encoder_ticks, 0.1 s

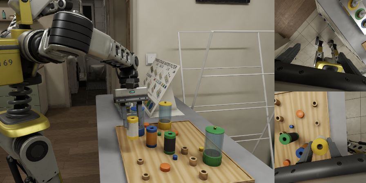R joints 65 113 -84 136 -105 84 145, 192 -457 121, -12 -23 -97, -88 48 0, 40. L joints 135 50 -100 118 127 -98 68, 320 180 361, 0 0 -100, 0 -100 0, 110. Torso joints 478. Base. Camera -294 -958 414, 69 68 -25, 70 -71 0
2792,3335,1095,3597,857,3003,3697,40,3583,2613,908,3385,3490,928,2823,110,478,0,0,2048

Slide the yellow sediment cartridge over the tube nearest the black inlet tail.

2816,3272,1189,3596,905,3092,3637,34,3583,2613,908,3385,3491,927,2822,110,477,0,0,2048
